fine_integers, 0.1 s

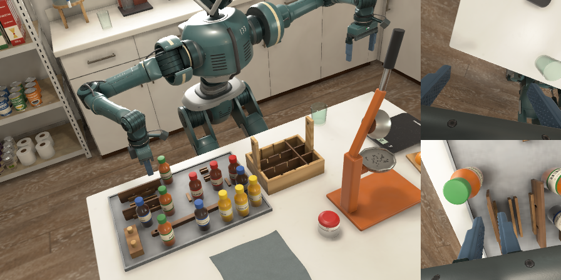R 261 -469 863, 0 -1 -100, 99 -17 0, 21. L 345 443 999, 0 0 -100, 0 -100 0, 110. Base. Camera 1293 -668 1720, -73 32 -61, 50 85 -15
26147,-46864,86271,23980,20271,-109,2077,34511,44288,99896,31411,-3,4,11000,0,0,0

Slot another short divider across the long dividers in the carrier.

26142,-46861,83971,23915,20276,-94,2077,34517,44289,99881,31413,-4,1,11000,-8,-12,-1
